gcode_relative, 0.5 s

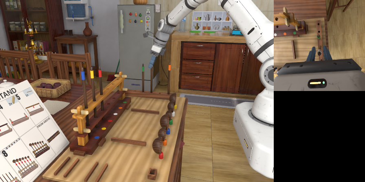R 547 -465 207, 34 -3 -94, -9 -100 0, 26. Base. Camera 393 785 542, 17 -92 -36, -98 -18 -1

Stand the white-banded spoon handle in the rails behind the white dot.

G91 G1 X0.1 Y-0.6 Z-1.7 A0.0 B0.0 C0.0 S0.0
